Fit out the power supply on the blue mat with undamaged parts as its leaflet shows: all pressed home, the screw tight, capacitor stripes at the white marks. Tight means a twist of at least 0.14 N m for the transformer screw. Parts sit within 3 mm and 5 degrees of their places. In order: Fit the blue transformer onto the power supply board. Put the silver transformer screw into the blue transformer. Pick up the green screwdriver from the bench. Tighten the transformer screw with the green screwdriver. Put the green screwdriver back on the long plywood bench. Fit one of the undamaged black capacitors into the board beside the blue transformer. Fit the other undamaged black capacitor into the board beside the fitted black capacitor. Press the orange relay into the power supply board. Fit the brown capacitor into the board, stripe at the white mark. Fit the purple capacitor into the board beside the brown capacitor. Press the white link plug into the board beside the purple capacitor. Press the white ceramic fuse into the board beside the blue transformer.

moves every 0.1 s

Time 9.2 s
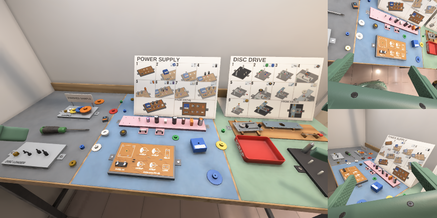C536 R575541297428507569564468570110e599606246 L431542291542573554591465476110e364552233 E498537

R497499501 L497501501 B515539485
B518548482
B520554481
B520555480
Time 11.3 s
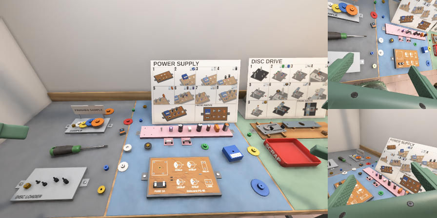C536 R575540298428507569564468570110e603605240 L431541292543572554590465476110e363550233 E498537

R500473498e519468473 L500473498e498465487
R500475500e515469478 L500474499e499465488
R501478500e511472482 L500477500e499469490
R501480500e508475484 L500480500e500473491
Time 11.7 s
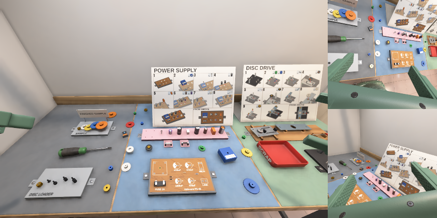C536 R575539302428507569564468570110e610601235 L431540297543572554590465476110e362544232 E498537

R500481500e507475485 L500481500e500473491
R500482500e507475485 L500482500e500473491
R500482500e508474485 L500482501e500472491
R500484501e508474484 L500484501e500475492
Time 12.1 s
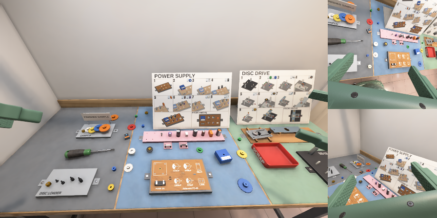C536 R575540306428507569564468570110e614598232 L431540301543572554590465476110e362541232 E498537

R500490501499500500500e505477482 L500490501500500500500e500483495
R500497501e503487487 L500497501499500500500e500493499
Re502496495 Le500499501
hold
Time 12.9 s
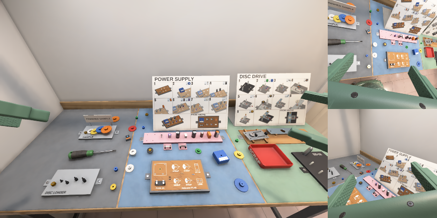C537 R574542309428507569564468570110e615597229 L431542303543573554590465476110e362541232 E498537

E473554
E463575
E463575
E474553
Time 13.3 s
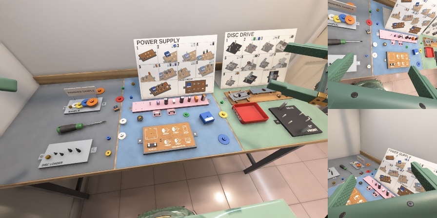C552 R564537321419507559554468578110e615592248 L422538297535573559593465488110e363536218 E490552

hold
hold
hold
hold
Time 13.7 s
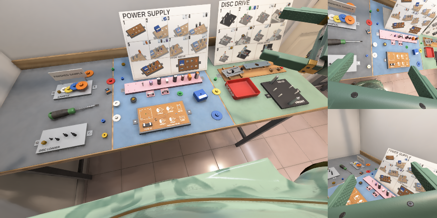C557 R560536326417507555550468580110e614590254 L419536295532573561593465492110e364535213 E488558

hold
hold
R497511504497498497460
R494522508494495494500
R493527510493493492500
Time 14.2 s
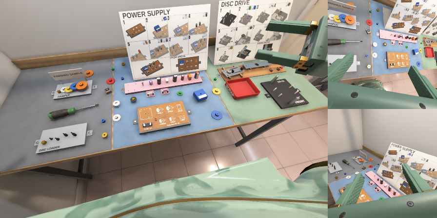C557 R558542328415515550544470585070e616589254 L419536295532573561593465492110e364535213 E488558

R493529511492492490500
R492529511491491489500
R492528510491491488500
R493526509492491487500
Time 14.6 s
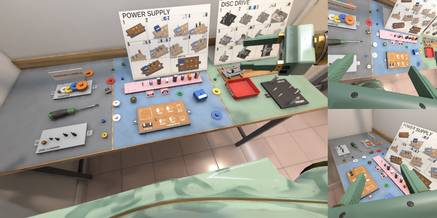C557 R554555333413536535527476593070e622580259 L419536295532573561593465492110e364535213 E488558

R493524509493491487500
R493524509493491487500
R494524509494492486500e509470523
R494523509495492486500e506471524
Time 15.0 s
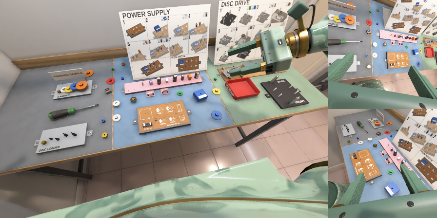C557 R551566337419556518509482598070e628567268 L419536295532573561593465492110e364535213 E488558

R494522509495491486500e502473526
R495523508495492486500
R495524509496492486500
R494525508497491486500
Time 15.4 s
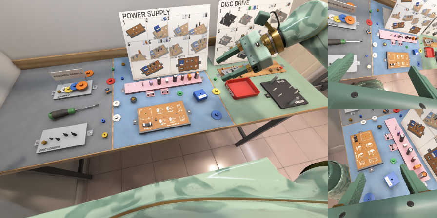C557 R549577341431573503493488599070e627558280 L419536295532573561593465492110e364535213 E488558

R493525508498491485500
R493525509499491485500
R492525509499491485500
R492528509499492485500
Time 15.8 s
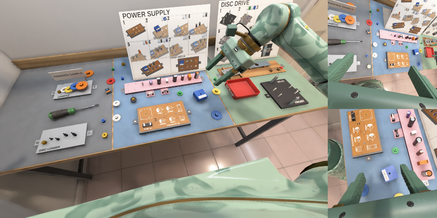C557 R546588345450586493477494597070e618559292 L419536295532573561593465492110e364535213 E488558

R493530509500492485500
R494531507501492486500
R495532506501492488500
R497528503501495491500
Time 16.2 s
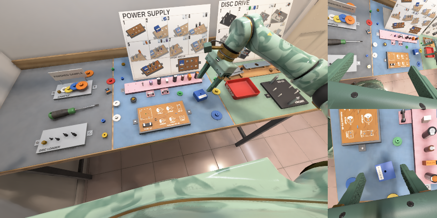C557 R543602348469594489464500593070e610560301 L419536295532573561593465492110e364535213 E488558

R499522501501498495500
R500512500501499498500
R501504500
hold
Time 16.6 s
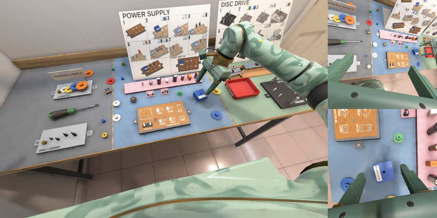C557 R543607348472595489463500593070e608562302 L419536295532573561593465492110e364535213 E488558

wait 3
R500499499
hold
R500499500
R500499500
hold
hold
R501507500500500500497
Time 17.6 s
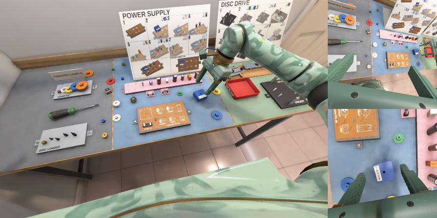C557 R543607348472595489463500593069e608562301 L419536295532573561593465492110e364535213 E488558

R502515500500499500500
R503520500500498500500
R503521500500498500500e498511496
R502520500
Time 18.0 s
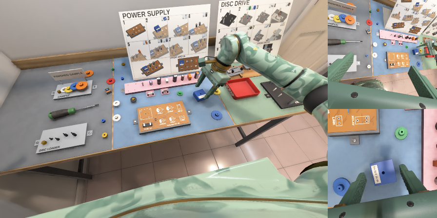C557 R544616348472595488461500592067e608565300 L419536295532573561593465492110e364535213 E488558

R501518500
R501514500
R501511500
hold
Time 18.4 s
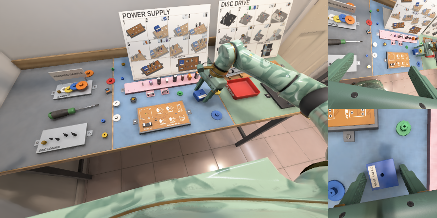C557 R545622348472595488461500592067e607568299 L419536295532573561593465492110e364535213 E488558

R500501500
hold
R500500499500499500460
R500500499500499500460
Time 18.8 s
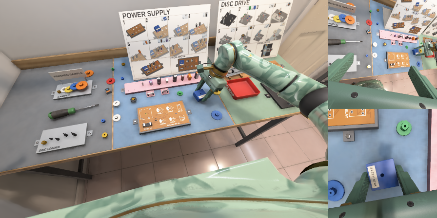C557 R545622348472595488460500592049e607568299 L419536295532573561593465492110e364535213 E488558

R500500500500500500460
R500500500500500500490
R500495500500500500490
R500486500500500500490
R499474499
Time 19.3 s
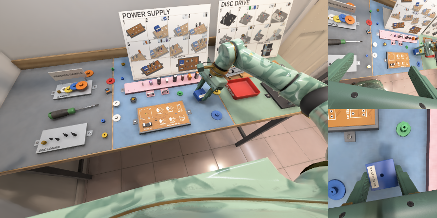C557 R545619348472595488460500592050e607567299 L419536295532573560593465492110e364535213 E488558

R496464497500501500500
R489460495500502500500
R479462491500502500500
R468472487500503500500
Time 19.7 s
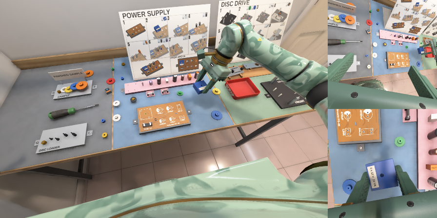C557 R540604346472596489462500593050e607561303 L419536295532573561593465492110e364535213 E488558

R460485484500503500500e479508512
R456495483499503500500
R454499482499504500500
R454499482500504501500
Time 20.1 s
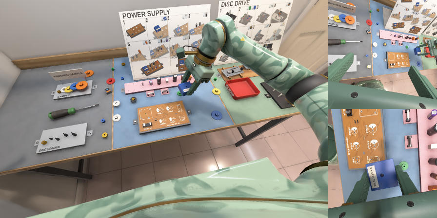C557 R521600339473596490468501595050e597565308 L419536295532573560593465492110e364535213 E488558

R455499482500504501500
R455499482500504500500
R454499482500504500500
R454499481500504501500
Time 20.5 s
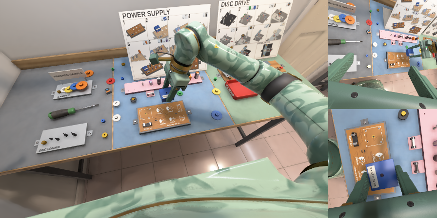C557 R500600331472596492474500596050e582568313 L419536295532573561593465492110e364535213 E488558

R455499482500504501500e465502508
R460506484500504500500e469499507
R467516486500503500500e475503503
R478522491e485505500
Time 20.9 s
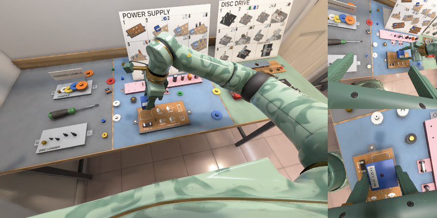C557 R483603324471596494479500598050e568569316 L419536295532573561593465492110e364535213 E488558

R490522496500501501500e495505498
R498516499
R501507500
hold
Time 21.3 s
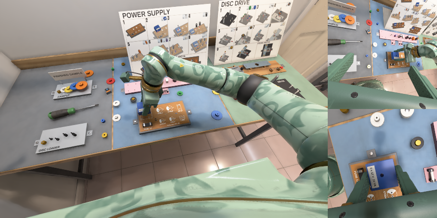C557 R480610323470595494480500598050e567571315 L419536295532573561593465492110e364535213 E488558

hold
hold
R501501499
R501503499
R501504499500499499500
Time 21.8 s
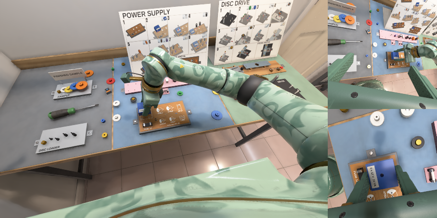C557 R480611323471595494480500598050e567572315 L419536295532573561593465492110e364535213 E488558

R502504499
R501504499
R501505500
R501505500
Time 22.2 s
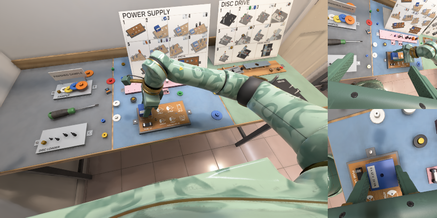C557 R480614323472596494479500598050e567573314 L419536295532573561593465492110e364535213 E488558

R501505500
R500504500
R500504499
R501505499
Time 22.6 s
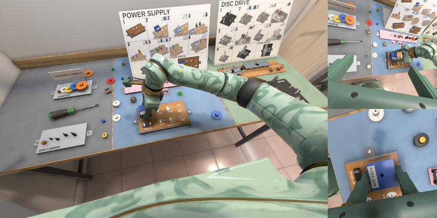C557 R480616323471596494479500598050e567574314 L419536295532573561593465492110e364535213 E488558

R501505499
R500504500
R501505500
R501506500
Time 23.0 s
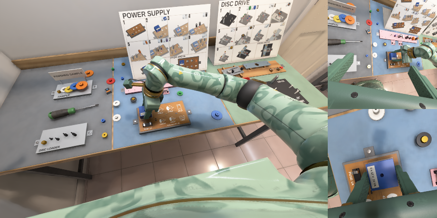C557 R480618323471595494478500598050e567575313 L419536295532573561593465492110e364535213 E488558

R501507500
R501509500500500499500
R501510500
R501511500
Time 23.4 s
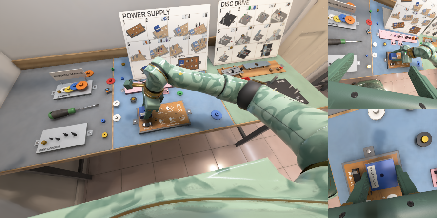C557 R480618323470595494478499598050e568575313 L419536295532573561593465492110e364535214 E488558

R501513500
R501514500
R500500501500500500500 L500500501
R500500501499500499500
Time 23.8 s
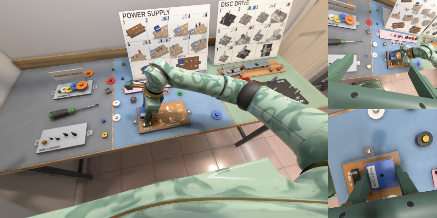C557 R480619323470595494478499598050e568575313 L419536295532573561593465492110e364535213 E488558

hold
hold
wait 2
R500500500500500499500
R501499500
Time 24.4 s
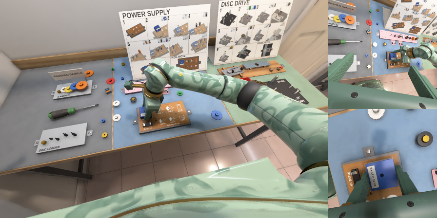C557 R480619323470595494478499598050e568575313 L419536295532573561593465492110e364535213 E488558

R501498500
hold
hold
R500498500500500499510
R500498500500500499508
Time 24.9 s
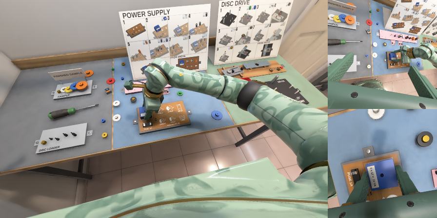C557 R480619323470595494478499598060e568575313 L419536295532573561593465492110e364535213 E488558

R501499500
hold
R500493500500500499500 L498504502500498500460
R500479500 L495512505499493501460
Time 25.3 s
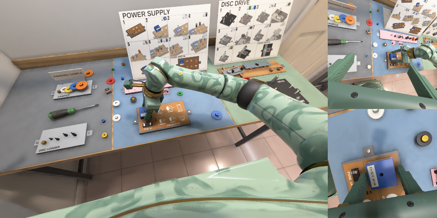C557 R480618323471596494478500598058e567574314 L419537295532573561593465493092e364536214 E488558

R498472509500500498500 L492519509498489502463
R495474525501500495500 L491522511497485503500
R493482539501500493463 L490523511497483503500
R492492546502500491500 L490522510497483503500
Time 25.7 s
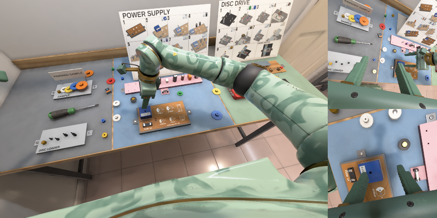C557 R479607333478597495479500598056e561563319 L415546300516576563594468515055e365526210 E488558

R491498549503500489500 L491521509496483503500
R491500551503500488500e453475502 L492519509496483502500
R492502547503500490500 L493518509497484502500
R493505539502500492500 L494516508497486502500
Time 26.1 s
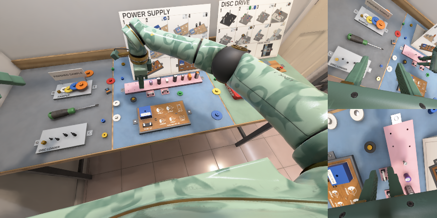C557 R475607355495600498479501598021e542552320 L411555304498580560588473540055e369506213 E488558

R494507533502500494500 L495514506497486501500
R496512523502500496500 L494514507497485501500
R498516513502500497500 L493516507497484501500
R500513506 L494517508496484501500
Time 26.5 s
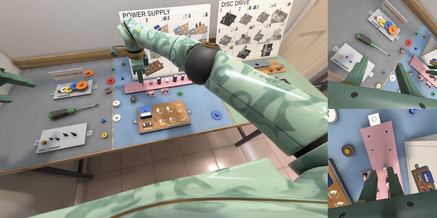C557 R474611366502600500479501598021e523548314 L408562307483583553577477560055e374495225 E488558

L494516508496483500500
L494516508496483500500
L493516508496483500500
L493517507496483500500
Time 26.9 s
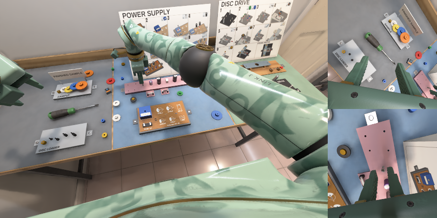C557 R474612366502600500479500598021e521548313 L405570311471586541559482579055e379490239 E488558

L493517507496483499500
L494516508496484499500
L494516508496484499500e506508526
L493517508497483499500e501515524
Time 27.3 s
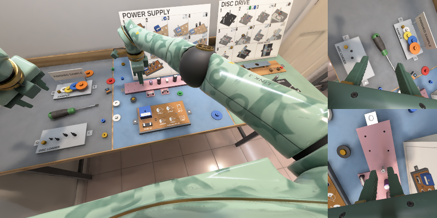C557 R474613366502600501479500598021e521548313 L402578315463589527536487592055e383492252 E488558

L493518508497483498500e499520522
L493518508497483498500e499521520
L493518508496483498500e501518519
L493519508497484497500
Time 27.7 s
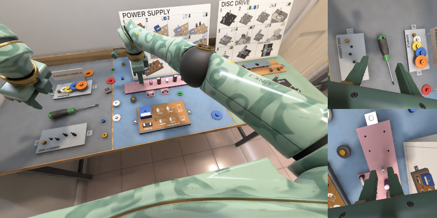C557 R474613366502600501479500598021e521548313 L399586319460591512510492599055e383500261 E488558

L492520509497484497500
R500500499 L492522508497483497500
L494524508498483497500
L495525506498484497500
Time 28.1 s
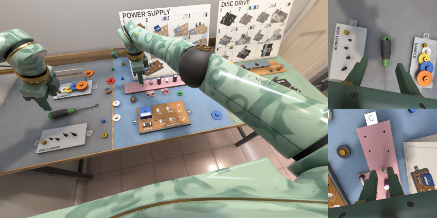C557 R474613366502600500479500598021e521548313 L395596323464593498484496599055e386508269 E488558

L496526504498486497500
L498524503499490498500
L499520501500494499500
L500512500
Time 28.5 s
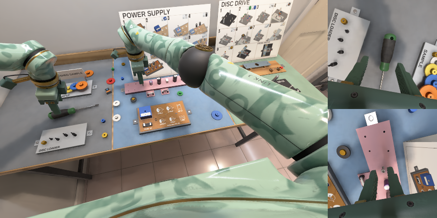C557 R474613366502600500479500598021e521548313 L394607324468594490468499595055e387516274 E488558

hold
hold
hold
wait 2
L501498499
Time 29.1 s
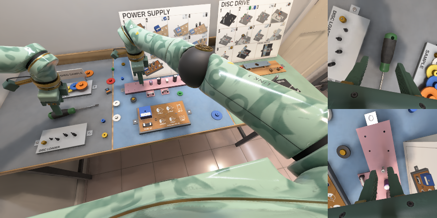C557 R474613366502600500479500598021e521548313 L394608324468594490468499595055e387516275 E488558

hold
L500499499
hold
hold
L501509505500499499493
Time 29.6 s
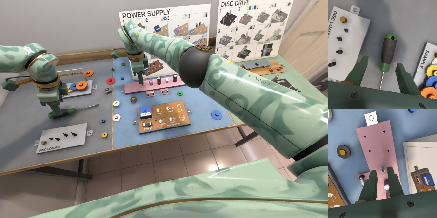C557 R474613366502600500479500598021e521548313 L394608324468594490468499595055e387516275 E488558

L501519509
L501523509500499500500
L501517505
L501508501
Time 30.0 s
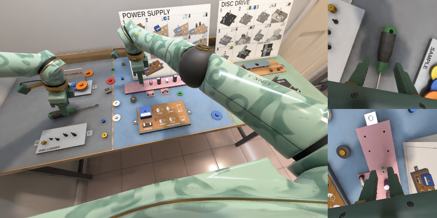C557 R474613366502600500479500598021e521548313 L394616327468594489466500594048e390522279 E488558

L500501499501500500500
hold
hold
R500499500
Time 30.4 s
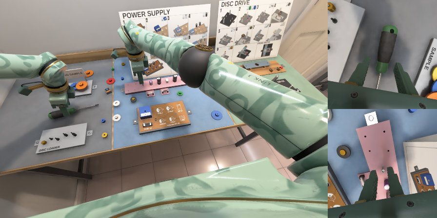C557 R474613366502600500479500598021e521548313 L394617327469594490466499594048e390523279 E488558

R500498500e506503505 L500498500e501497501
Re514508511 Le499498500
R501499500e516510513 Le497502499
Re514510513 Le495504498
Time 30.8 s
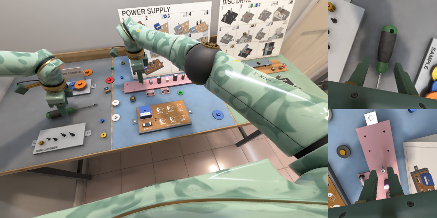C557 R474609365502600501479500598021e525548315 L395613326469594490466499594048e389519277 E488558

Re512511512 Le495505498
Re510510511 L500499499e496505499
R500499500e507507508 L501500499e497504499
Re504505505 Le498503500
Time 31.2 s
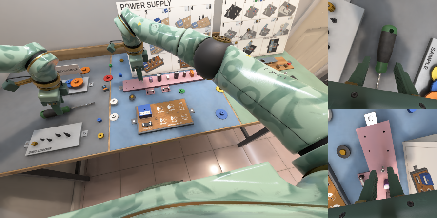C557 R474603362502600501479500598021e530545317 L395607323469594490467499594048e388515274 E488558

hold
hold
hold
hold
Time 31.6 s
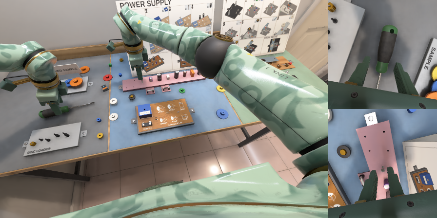C557 R474602362502600500479500598021e531545317 L395606323469594490466499594048e388514274 E488558

L500500500
R501502500500500500497 L500501500
R504508500501500501500 L500506501
R505512500 L500510501
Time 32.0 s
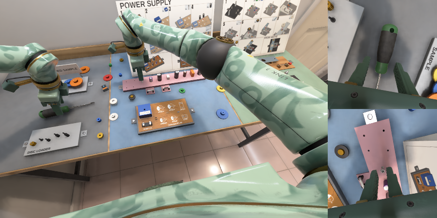C557 R476605362501600501479499598018e532546318 L395608323469594490466499594048e388515274 E488558

R504513500500500501500 L500511501
R501509500 L500510500
R500504500
hold
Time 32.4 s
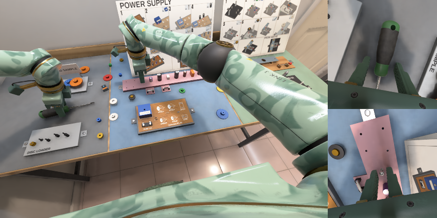C557 R476608362501600501479499598018e533549317 L395611324469594490466499594048e389518275 E488558

hold
R500499499500500500482 L501500499500499500460
L500500499500499500460
L500500500500500500460
